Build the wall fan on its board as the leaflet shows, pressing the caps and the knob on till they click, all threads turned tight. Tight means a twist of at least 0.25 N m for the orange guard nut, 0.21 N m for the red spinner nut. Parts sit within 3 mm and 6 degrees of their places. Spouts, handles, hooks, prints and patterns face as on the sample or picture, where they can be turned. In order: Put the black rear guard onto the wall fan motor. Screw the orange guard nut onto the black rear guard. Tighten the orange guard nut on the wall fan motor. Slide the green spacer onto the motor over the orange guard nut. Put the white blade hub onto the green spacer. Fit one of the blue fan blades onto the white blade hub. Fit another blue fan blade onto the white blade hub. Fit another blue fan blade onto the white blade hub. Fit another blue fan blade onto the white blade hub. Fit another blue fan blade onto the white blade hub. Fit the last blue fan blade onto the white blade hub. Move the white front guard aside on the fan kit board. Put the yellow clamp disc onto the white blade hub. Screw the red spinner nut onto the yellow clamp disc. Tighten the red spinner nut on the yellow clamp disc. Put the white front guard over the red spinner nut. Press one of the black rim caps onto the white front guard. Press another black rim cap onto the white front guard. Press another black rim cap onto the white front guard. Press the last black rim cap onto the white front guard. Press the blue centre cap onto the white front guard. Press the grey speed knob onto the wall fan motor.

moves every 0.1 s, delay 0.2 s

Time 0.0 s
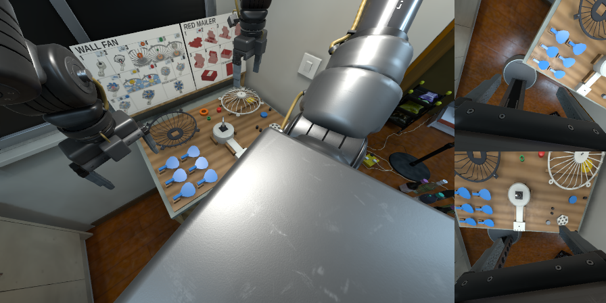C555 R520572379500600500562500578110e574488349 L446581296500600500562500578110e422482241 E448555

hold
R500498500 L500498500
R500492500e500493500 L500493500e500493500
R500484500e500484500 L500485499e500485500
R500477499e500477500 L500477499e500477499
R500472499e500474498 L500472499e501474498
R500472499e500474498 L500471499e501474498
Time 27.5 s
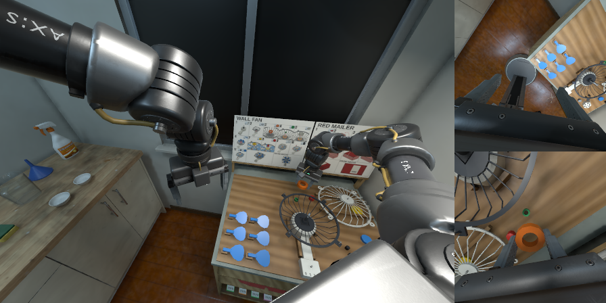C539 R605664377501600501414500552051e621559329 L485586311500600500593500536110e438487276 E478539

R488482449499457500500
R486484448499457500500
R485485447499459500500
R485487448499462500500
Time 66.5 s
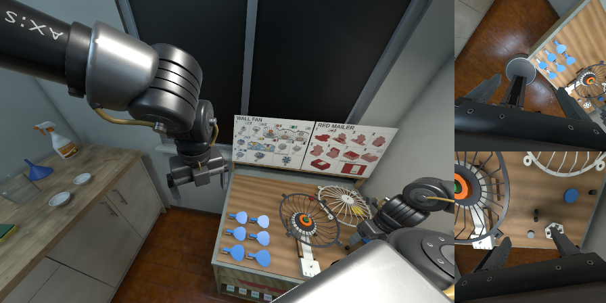C539 R636659304499600500600501509078e654549262 L485586311500600500593500536110e438487276 E478539

R534539476500499500500e501512496
R525547483500499500500e501520511
R513544491
R506534496
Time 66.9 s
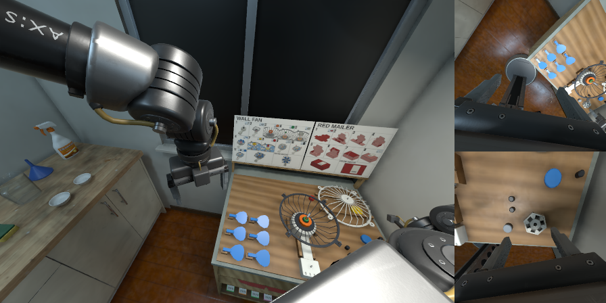C539 R650673294499600500599501510078e655552259 L485586311500600500593500536110e438487276 E478539

R501518499
R500506499
hold
hold
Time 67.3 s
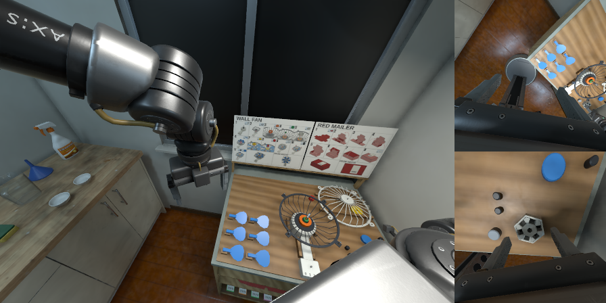C539 R651682293500600500599500511078e654556265 L485586311500600500593500536110e438487276 E478539

hold
R499507501
R500514502e497505519
R500518502500499499500e494502541
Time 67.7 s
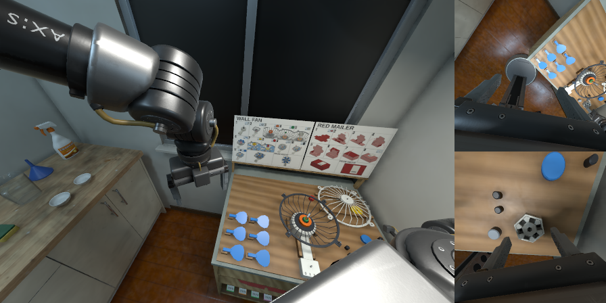C539 R652683293500600500599500511078e654557266 L485586311500600500593500536110e438487276 E478539

R499518501e491501549
R497518499e489506544
R498514500
R500509499500500501500
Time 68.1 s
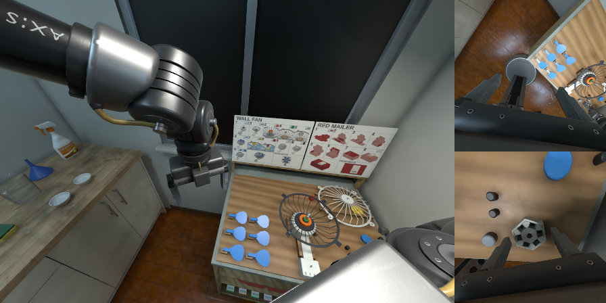C539 R651690293501600500599499511078e651558281 L485586311500600500593500536110e438487276 E478539

hold
hold
hold
hold
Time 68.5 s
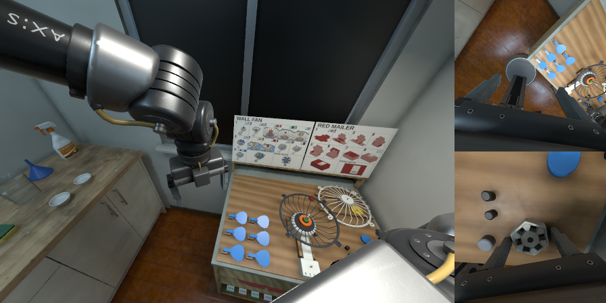C539 R651692293500600500599500511078e650560286 L485586311500600500593500536110e438487276 E478539

hold
R499500500500500500460
R500500500500500500460
R500500500500500500460
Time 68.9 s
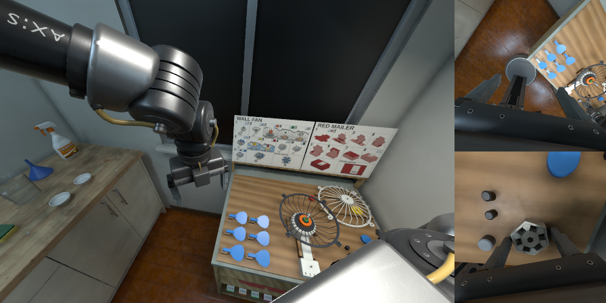C539 R651692293500600500599500511078e650560286 L485586311500600500593500536110e438487276 E478539

R500499500500500500460
R500499500500500500460
R500500500500500499490
R500500500500500499490
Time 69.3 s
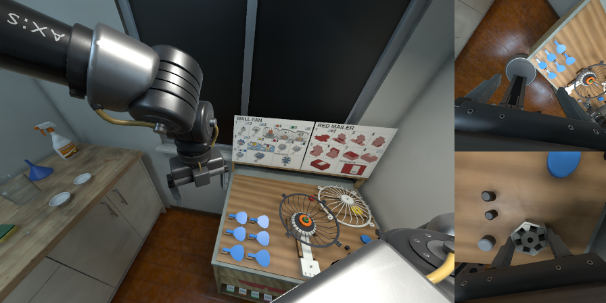C539 R651692293500600500599500511061e650560286 L485586311500600500593500536110e438487276 E478539

R499494499500500500490
R499484500
R496471502500497500500e508477474 Le500501500
R491457506500493500500e507468470
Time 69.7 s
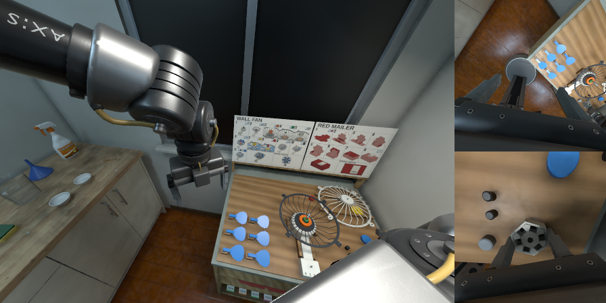C539 R651690293500600500599500511061e651558283 L485586311500600500593500536110e438487276 E478539

R483451511500489500500
R474451520500486500500
R465459526500485500500
R460465530500484500500
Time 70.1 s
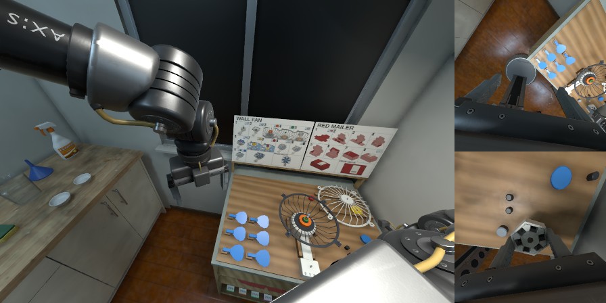C539 R645673298500600500597500524061e653547272 L485586311500600500593500536110e438488277 E478539

R456472533500483501500
R453478534499483501500
R451482535499483500500
R451483535500484500500
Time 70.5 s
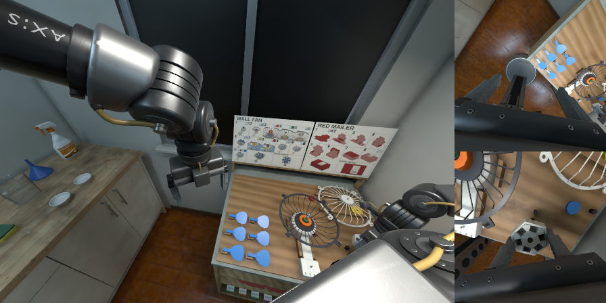C539 R630661310500600500589500545061e652545275 L485586311500600500593500536110e438487276 E478539

R451485535500484500500
R451486535500484500500
R452488535500485500500
R453490534500486500500
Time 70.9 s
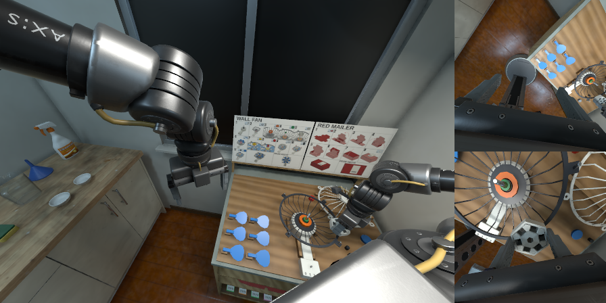C539 R611655323500600500578500563061e649553289 L485586311500600500593500536110e438487276 E478539

R460495529500489500500
R471501521500492500500
R483504512
R493503504501498500500
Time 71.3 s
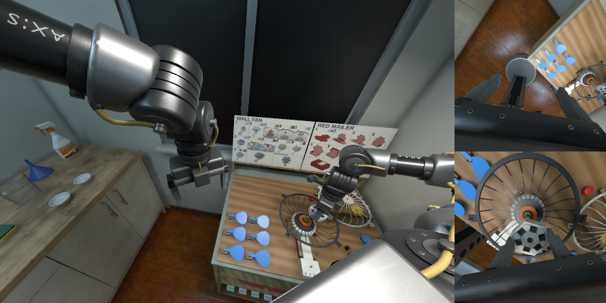C539 R596653335500600499567500574061e642562304 L485586311500600500593500536110e438487276 E478539

hold
hold
hold
R500507500499500500500
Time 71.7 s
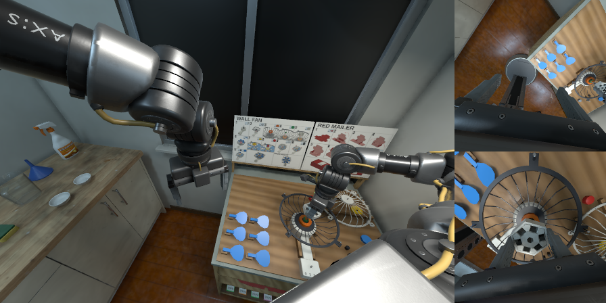C539 R594654336500600500565500576061e641563306 L485586311500600500593500536110e437487276 E478539

R500514500
R500519500
R501520500
R500519500e498503504
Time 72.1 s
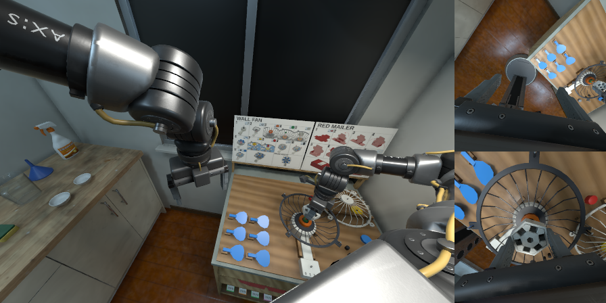C539 R594658336500600499566500576061e640564306 L485586311500600500593500536110e438487276 E478539

R500518499
R499515500
R500513500
R500512500
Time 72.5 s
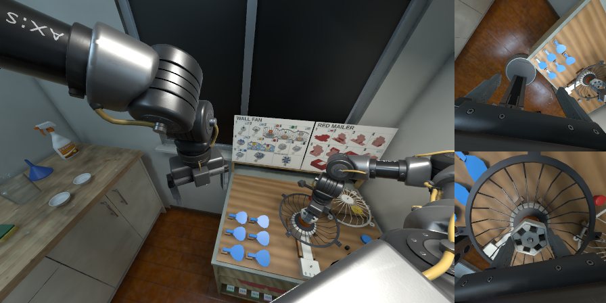C539 R594665336500600499566500576061e639566308 L485586311500600500593500536110e438487276 E478539

R500511499
R500508499
hold
hold
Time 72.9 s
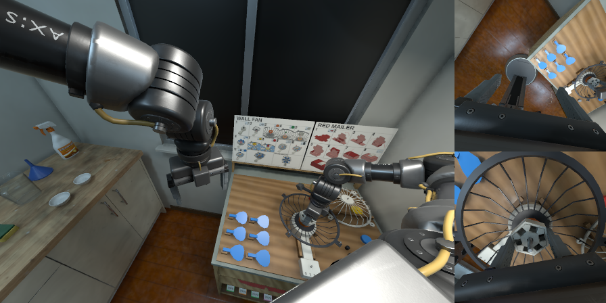C539 R594669336500600500566500576061e638568309 L485586311500600500593500536110e438487276 E478539

R500500500500500500511
hold
hold
hold
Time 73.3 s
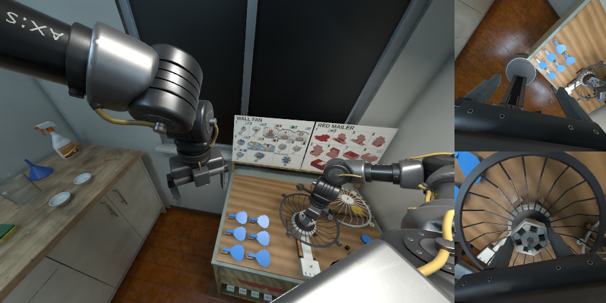C539 R594669336500600500566500576072e638568309 L485586311500600500593500536110e438487276 E478539

R500498499
R500490499
R499480500500499500500
R494465501500497500500
R485456502500494500500
